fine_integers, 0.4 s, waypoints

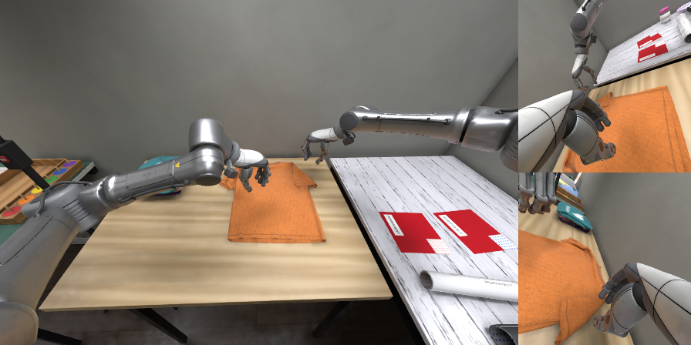R 742 -234 117, 4 5 -100, 60 80 6, 30, tips 15 28 134, 25 74 135, 6 74 136, -11 74 131. L 567 -5 148, 4 -4 -100, -56 82 -6, 30, tips 15 -28 134, 25 -74 135, 6 -73 135, -11 -74 131. Base. Camera 141 -3 560, 76 -2 -65, -3 -100 0
74159,-23374,11702,9881,29569,905,2985,1474,2752,13447,2479,7355,13548,648,7359,13554,-1148,7380,13116,56664,-495,14787,-9222,29730,-834,2965,1476,-2765,13447,2474,-7359,13545,648,-7341,13537,-1138,-7402,13142,0,0,0

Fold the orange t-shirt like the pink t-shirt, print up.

71904,-21282,7211,3349,31154,296,2800,1485,2922,13449,2479,7255,13548,648,7258,13554,-1149,7317,13117,49217,-13328,8762,-3118,31178,-314,2832,1475,-2859,13447,2475,-7311,13546,648,-7241,13537,-1138,-7302,13142,-15,4,-1
